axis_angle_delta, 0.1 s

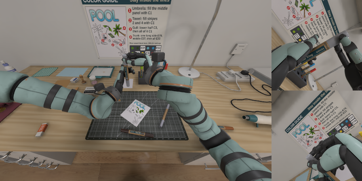R 594 34 288, 36 93 -1, 93 -36 1, 7, tips 12 27 104, 20 47 105, 5 48 105. L 600 -3 225, 23 -92 32, -97 -22 7, 0, tips 54 -80 67, 19 -57 83, 4 -59 87. Base. Head 0 23. Camera 275 0 431, 72 0 -69, 0 -100 0

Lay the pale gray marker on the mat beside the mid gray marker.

right position: 0.0 0.0 0.0; gripper: 0.0; thumb: 0.2 1.5 -0.5; index: -0.1 -0.7 -0.3; middle: -0.1 -0.7 -0.3
left position: 0.7 1.7 0.0; thumb: 0.0 0.0 0.0; index: 0.0 0.0 0.0; middle: 0.0 0.0 0.0
base: 0.0 0.0 0.0
